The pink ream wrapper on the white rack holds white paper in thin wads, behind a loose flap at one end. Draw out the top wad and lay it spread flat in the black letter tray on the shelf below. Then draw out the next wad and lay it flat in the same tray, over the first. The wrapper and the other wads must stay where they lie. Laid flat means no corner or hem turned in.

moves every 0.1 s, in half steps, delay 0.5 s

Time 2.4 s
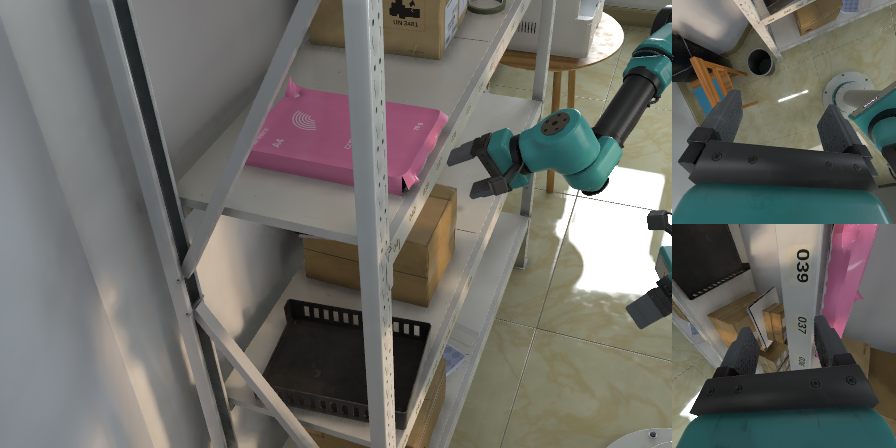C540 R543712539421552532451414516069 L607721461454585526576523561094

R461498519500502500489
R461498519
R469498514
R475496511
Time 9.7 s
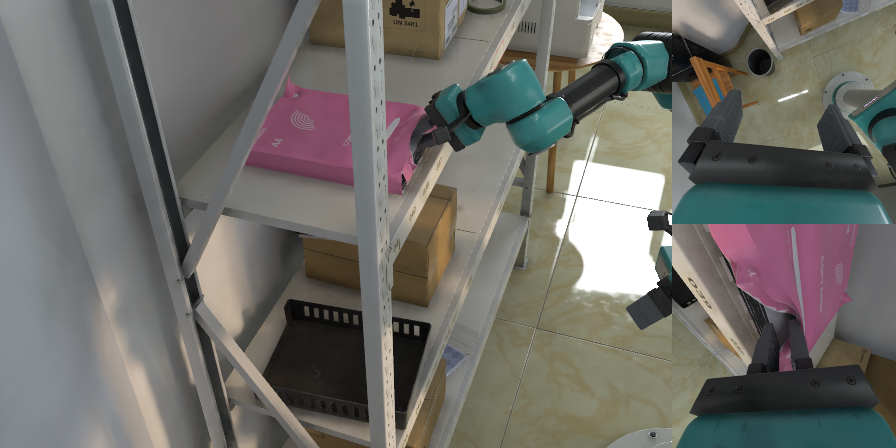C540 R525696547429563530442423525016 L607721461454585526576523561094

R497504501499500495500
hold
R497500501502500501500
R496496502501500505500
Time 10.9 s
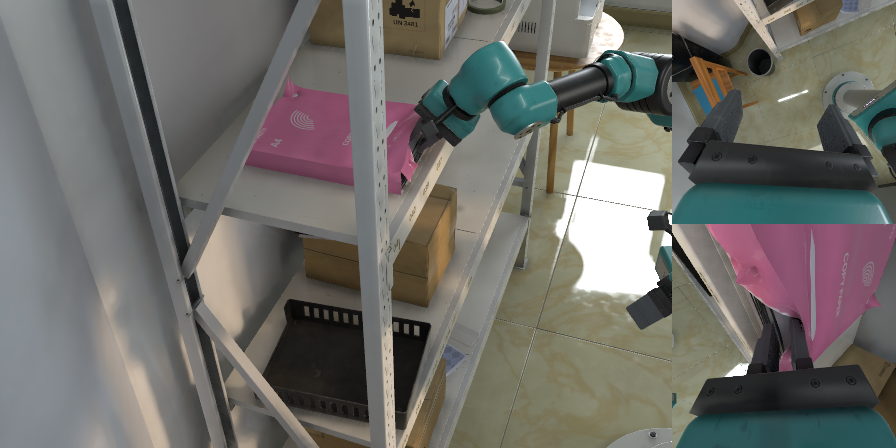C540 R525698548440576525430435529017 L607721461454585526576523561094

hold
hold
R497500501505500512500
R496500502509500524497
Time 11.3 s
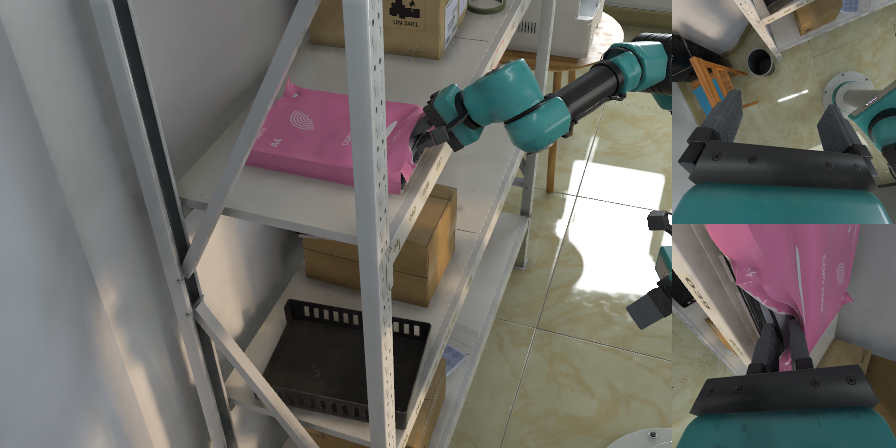C540 R524696548426560531445420523016 L607721461454585526576523561094

R495500501510500527500
R495502501511500525500
R495502501513500526500
R496502502510498527486
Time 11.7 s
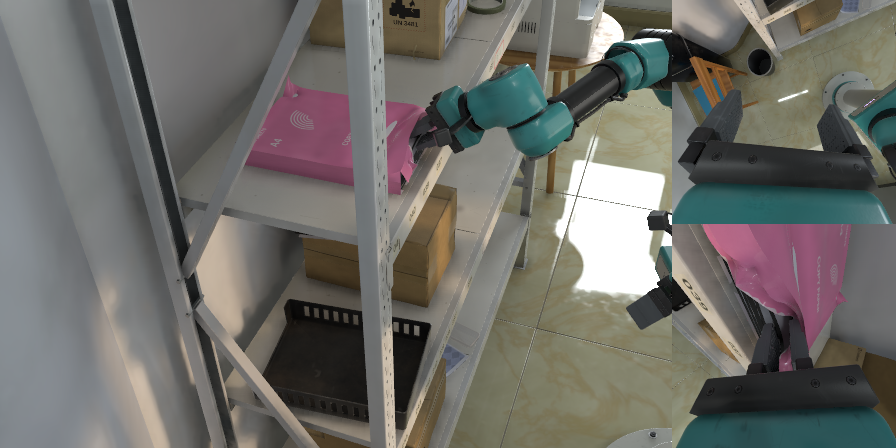C540 R524696548424557532448418522016 L607721461454585526576523561094

R497504501506498517500
R497504501
R498504499
R500504500
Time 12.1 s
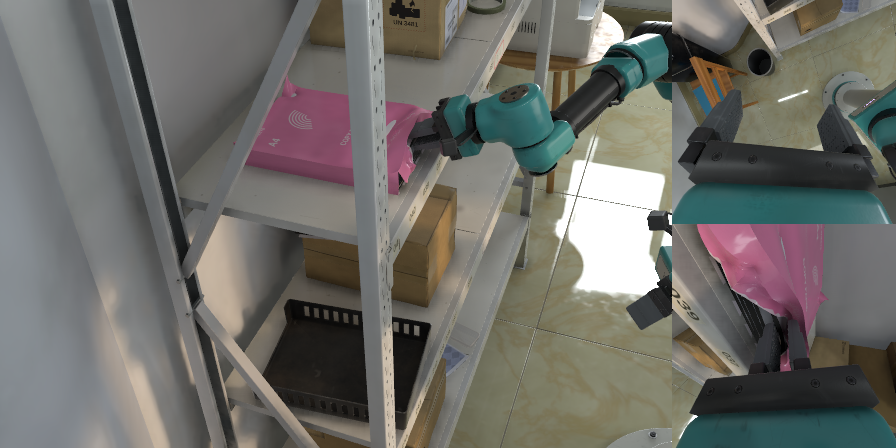C540 R524696548415538536465407515014 L607721461454585526576523561094

R500504500
hold
hold
hold
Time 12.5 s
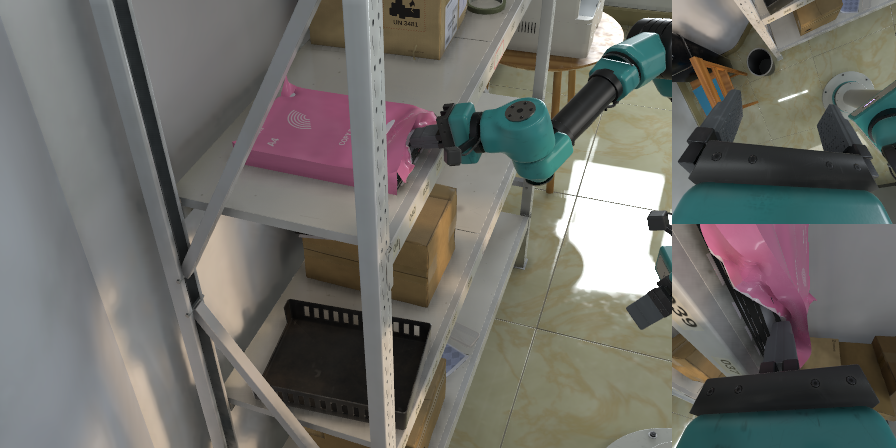C540 R523696548411527537475404511000 L607721461454585526576523561094

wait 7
R497498501495500485500
R497498501488500472500
R500498500485500466500
R499498502486502464500
R500498500487502467500
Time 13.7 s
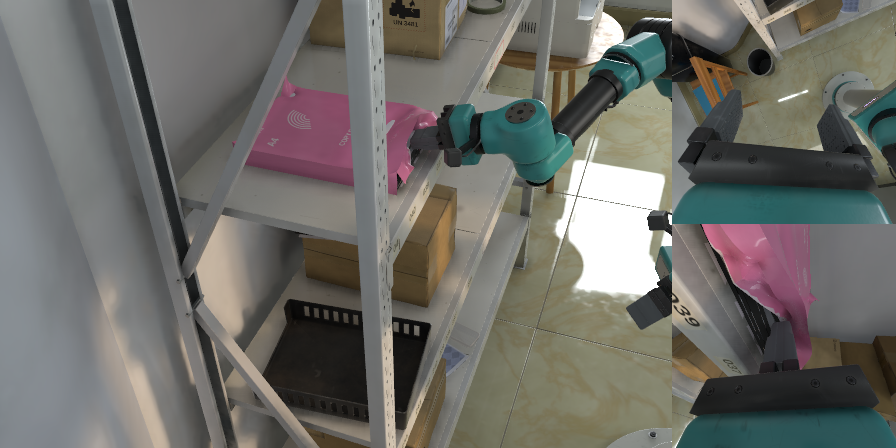C540 R523697548411527537475404511000 L607721461454585526576523561094

R503498499488500470510
R504500498489500475508
R504504498490500481512
R505506499493500484500
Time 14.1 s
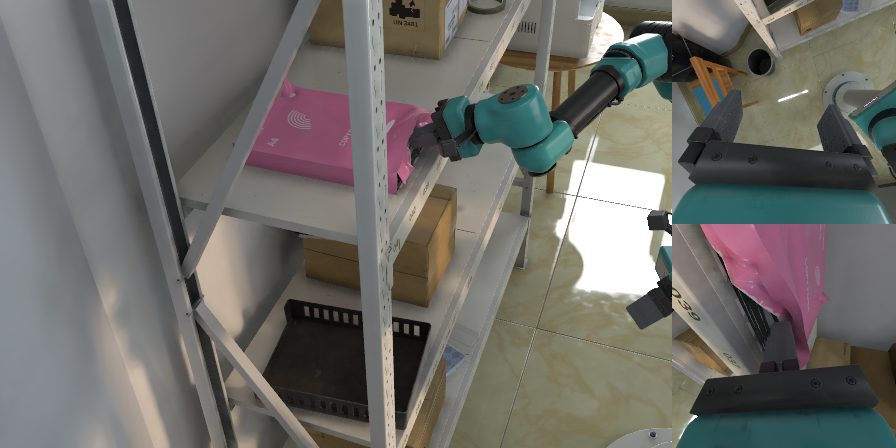C540 R523697548417545534459410517000 L607721461454585526576523561094

R504506500495502485500
R503506499
R500502500499500497500
R502498501
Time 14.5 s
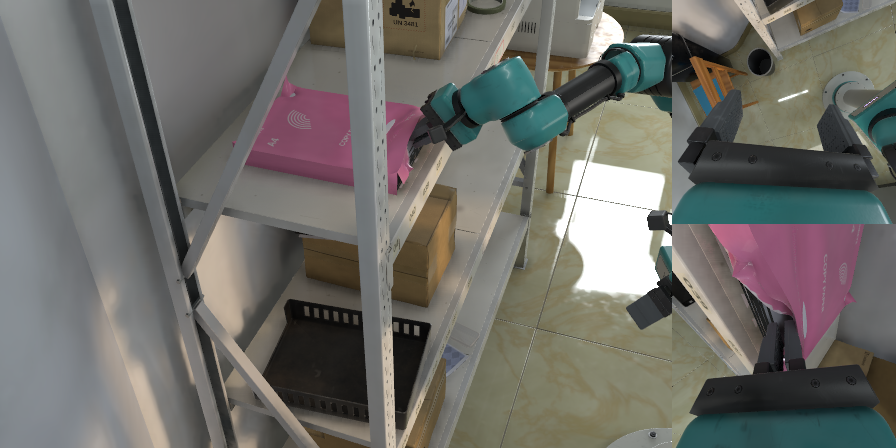C540 R524696548430565529440424525008 L607721461454585526576523561094

hold
hold
hold
hold
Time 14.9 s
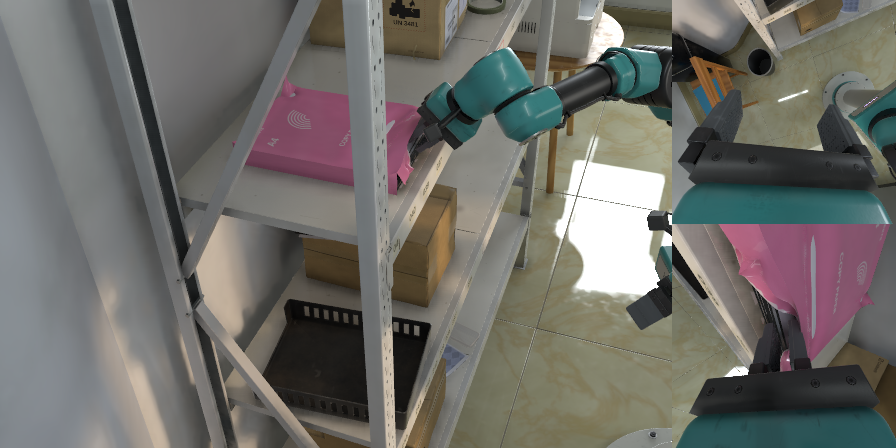C540 R525698547437573526433432528014 L607721461454585526576523561094

hold
R497502501496500491503
R496502502492502482504
R495504501491502479500
R496502502491500479500
R496504502491498483500
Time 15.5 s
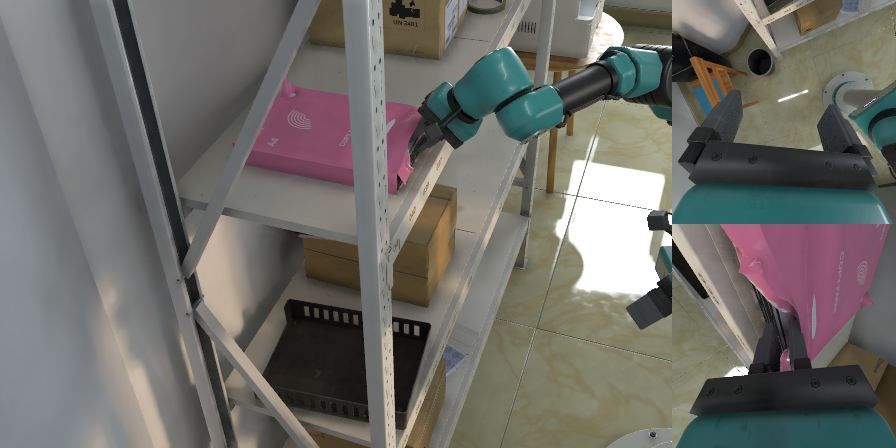C540 R525698547437573526432432528014 L607721461454585526576523561094

R499506502490498490500
R499506502492498493500
R499508502498498496503
R498512499499500497503
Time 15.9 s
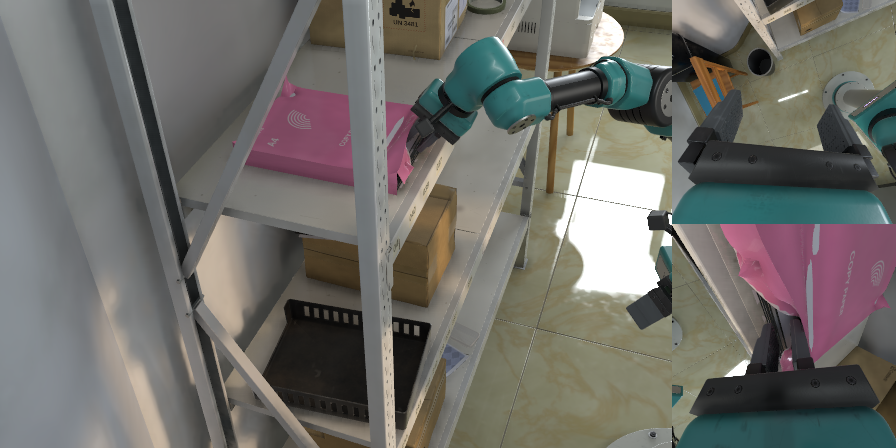C540 R524698548447582522425442532018 L607721461454585526576523561094

R502508504499502497500
hold
hold
hold
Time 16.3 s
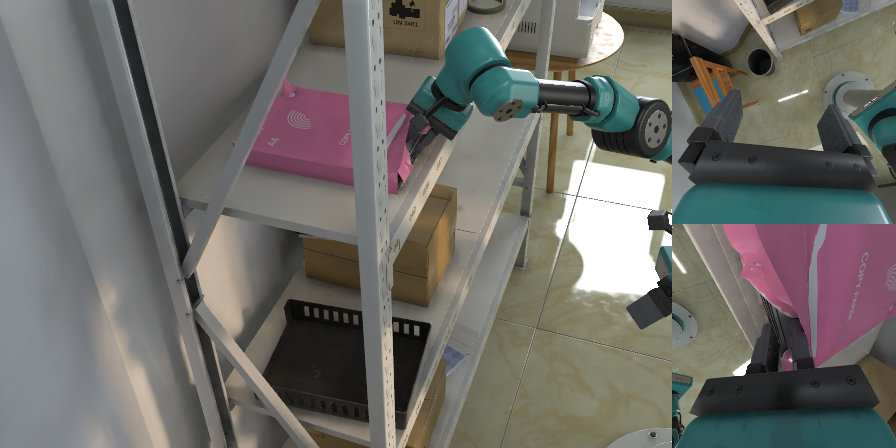C540 R524699548453587516420450533020 L607721461454585526576523561094

R498504499503502499500
R498506499506502501494
R499506497506502506500
R501506498505500507500
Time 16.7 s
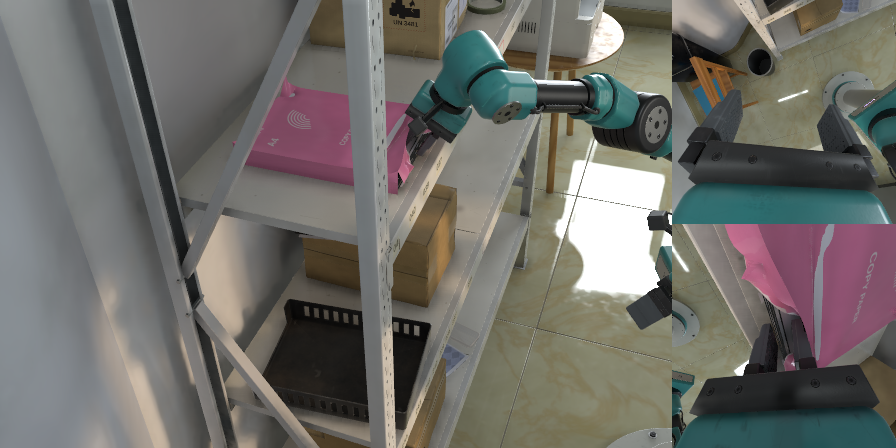C540 R524700548454587516419452534021 L607721461454585526576523561094

R501504498505500507500
R502504497504500509496
R502502497505500512500
R502504497506500517500
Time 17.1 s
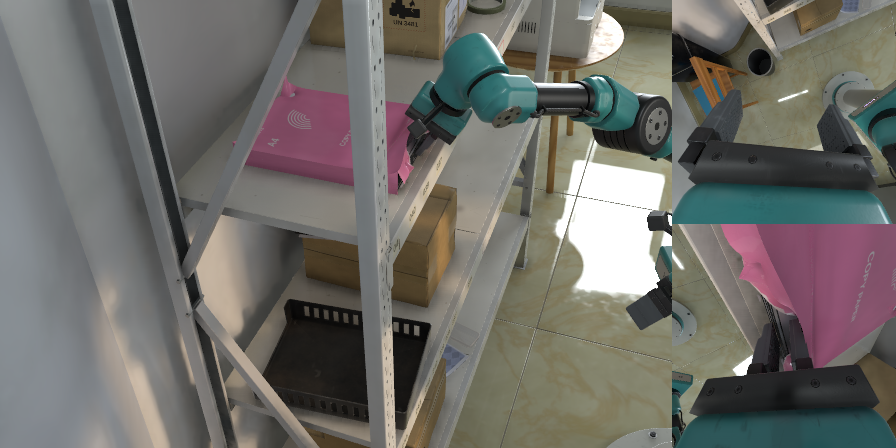C540 R524700548453586519420450533016 L607721461454585526576523561094

R503504495507500520500
R505502496509498521500
R505502496510498522500
R505502496509498524500
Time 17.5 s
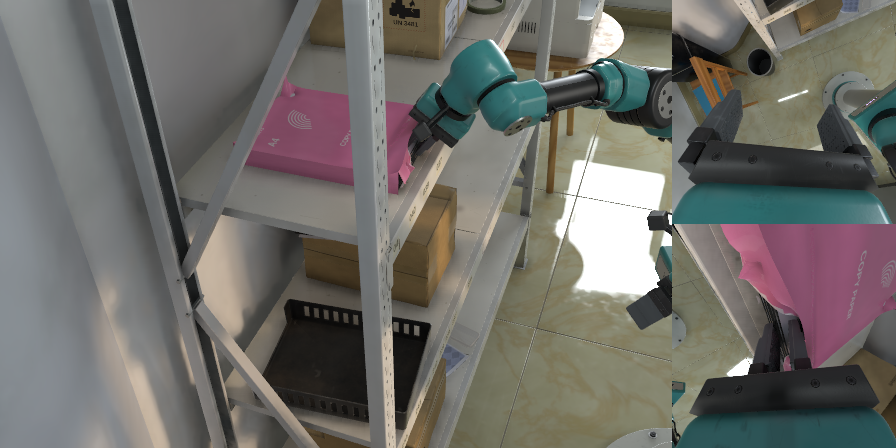C540 R524700548447582523425442532014 L607721461454585526576523561094

R502502497508498526500
R502500497510498527497
R502500497511500525500
R504502498510500522500
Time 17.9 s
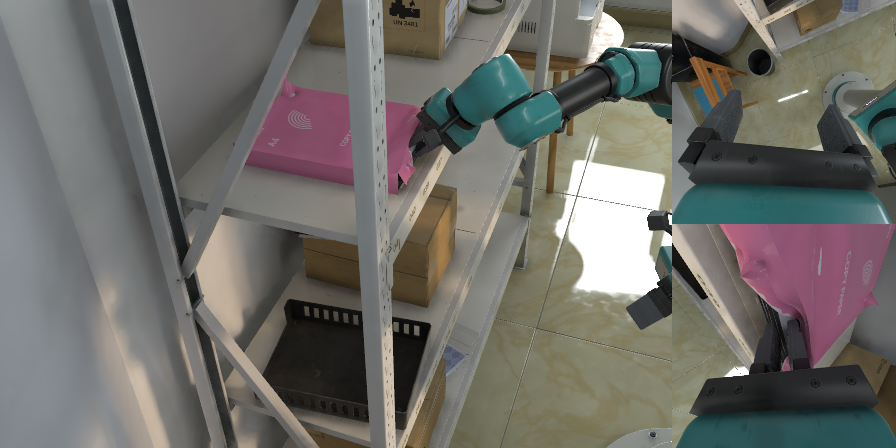C540 R525700548435571528434430527012 L607721461454585526576523561094

R504502498505498515500
hold
hold
hold
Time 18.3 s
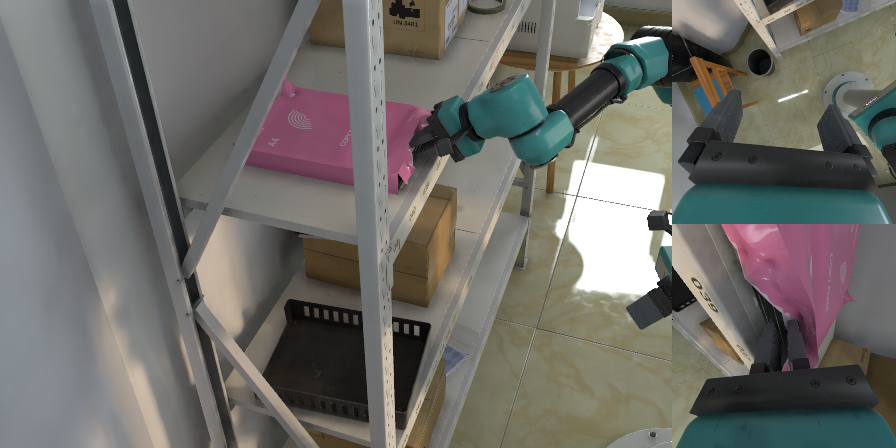C540 R525700548423555532449416521009 L607721461454585526576523561094

hold
hold
R498498499494500487508
R497494501490502473500
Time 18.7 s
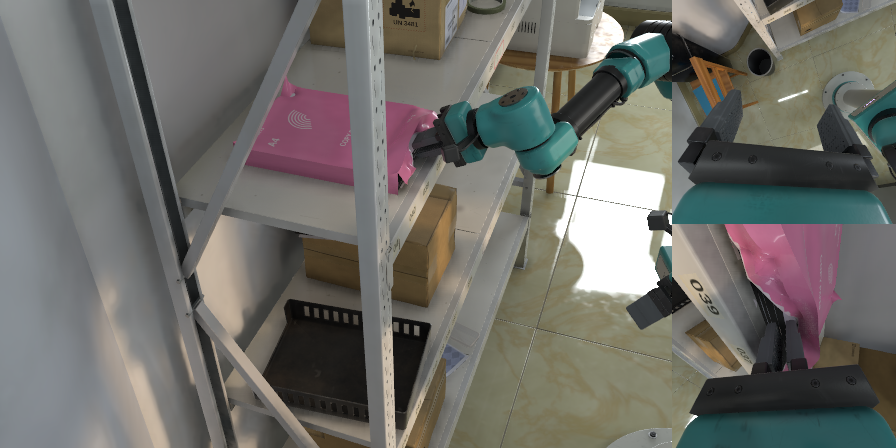C540 R525700547418547534457411518009 L607721461454585526576523561094

R496496502489502468500
R495496504487500467500
R494500503486500469500
R494502503487500474500
R495506501493500484500
R497508501498500492500
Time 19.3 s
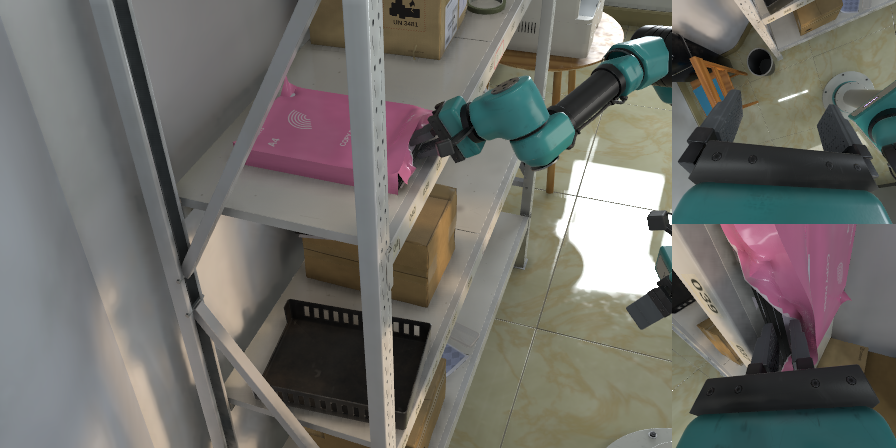C540 R525700548425558532446419522017 L607721461454585526576523561094

R500510500
R499510502500502500496
R500508500501502505500
R501506498506500510500
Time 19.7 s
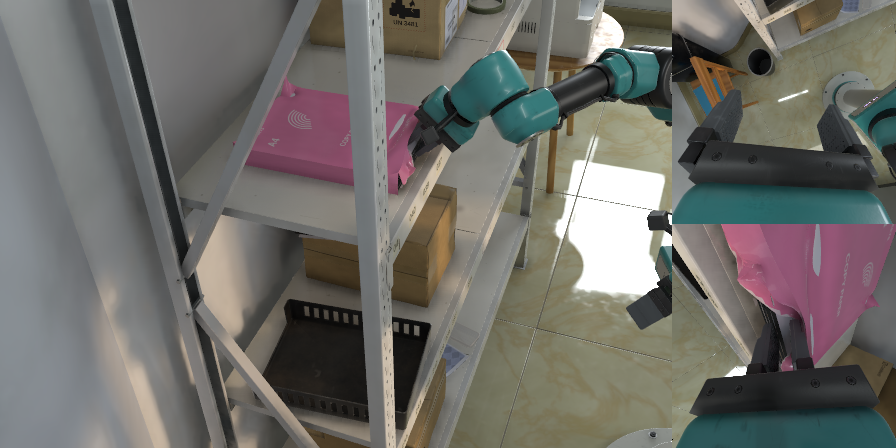C540 R524700548439575525430434529017 L607721461454585526576523561094

R504508498506500513500
R506506497507500516500
R506506497509500517500
R507506495508500518500
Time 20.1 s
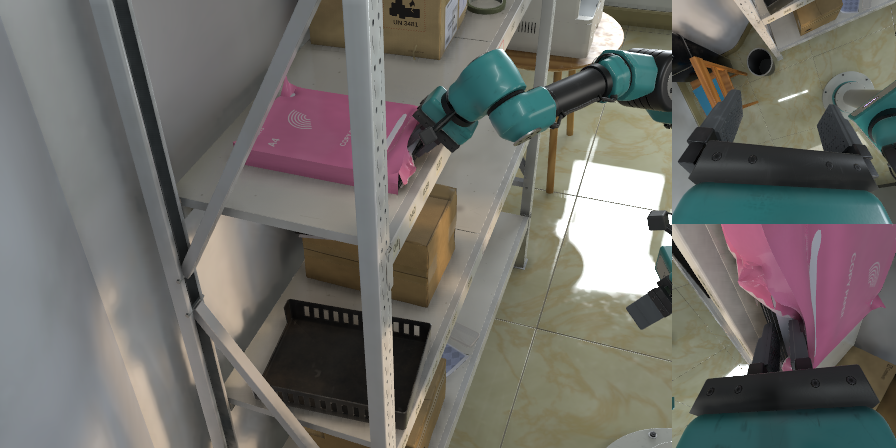C540 R524701548440576525430435530015 L607721461454585526576523561094

hold
R502506497501498503500
hold
hold
